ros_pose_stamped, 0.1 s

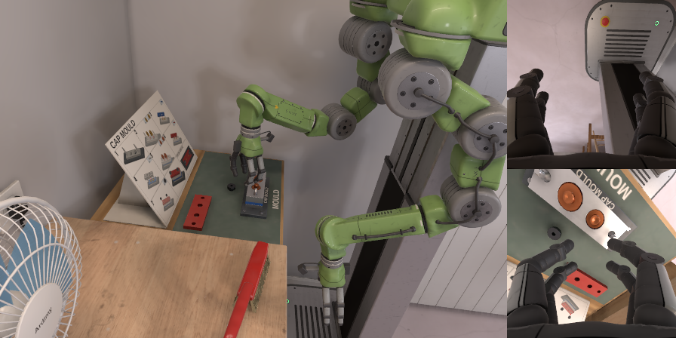R 377 -72 912, 0 0 -100, -63 78 0, 45, tips 18 -31 147, 18 30 147, -18 30 147, -18 -30 147. L 97 190 696, -17 0 -99, 0 -100 0, 126, tips 18 74 147, 18 -74 147, -18 -74 147, -18 74 147. Base. Camera 368 857 1520, -1 -85 -53, -99 -5 10
right_pose: {position: {x: 0.3765, y: -0.0718, z: 0.9124}, orientation: {x: -0.332, y: 0.943, z: 0.001, w: 0.000}}
right_gripper: {position: 0.0449}
right_thumb: {thumb_x: 0.0185, thumb_y: -0.0310, thumb_z: 0.1469}
right_index: {index_x: 0.0184, index_y: 0.0299, index_z: 0.1471}
right_middle: {middle_x: -0.0184, middle_y: 0.0299, middle_z: 0.1468}
right_ring: {ring_x: -0.0184, ring_y: -0.0299, ring_z: 0.1468}
left_pose: {position: {x: 0.0972, y: 0.1895, z: 0.6955}, orientation: {x: -0.996, y: 0.000, z: 0.085, w: 0.001}}
left_gripper: {position: 0.1261}
left_thumb: {thumb_x: 0.0184, thumb_y: 0.0740, thumb_z: 0.1466}
left_index: {index_x: 0.0184, index_y: -0.0741, index_z: 0.1465}
left_middle: {middle_x: -0.0184, middle_y: -0.0741, middle_z: 0.1465}
left_ring: {ring_x: -0.0184, ring_y: 0.0741, ring_z: 0.1465}
base: {forward: 0.0000, left: 0.0000, turn_left: 0.000}

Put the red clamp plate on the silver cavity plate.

right_pose: {position: {x: 0.4312, y: -0.0422, z: 0.9134}, orientation: {x: -0.487, y: 0.873, z: 0.001, w: 0.000}}
right_gripper: {position: 0.0774}
right_thumb: {thumb_x: 0.0185, thumb_y: -0.0490, thumb_z: 0.1469}
right_index: {index_x: 0.0184, index_y: 0.0489, index_z: 0.1471}
right_middle: {middle_x: -0.0184, middle_y: 0.0489, middle_z: 0.1468}
right_ring: {ring_x: -0.0184, ring_y: -0.0489, ring_z: 0.1468}
left_pose: {position: {x: 0.0975, y: 0.1897, z: 0.6955}, orientation: {x: -0.996, y: 0.000, z: 0.086, w: 0.001}}
